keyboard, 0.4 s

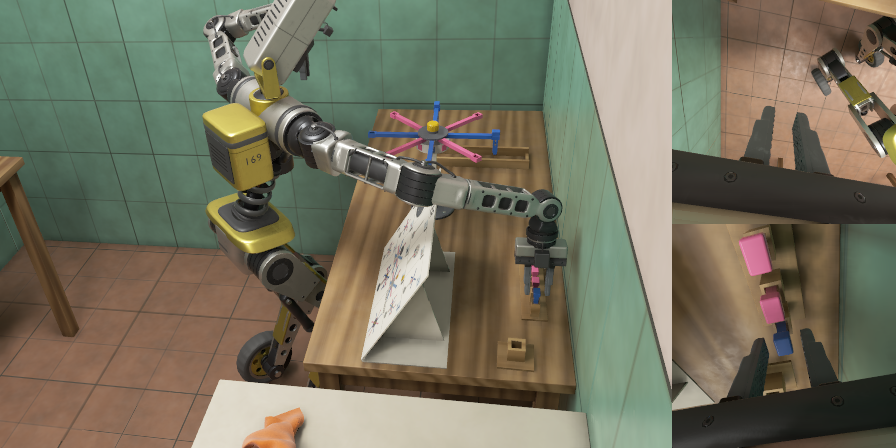R 384 1085 1224, -4 98 -21, 99 0 -17, 34. L -163 849 2018, 0 100 0, -23 0 -97, 20. Base. Camera 1165, -5 58 82, 100 8 0

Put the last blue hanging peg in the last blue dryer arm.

R> x34
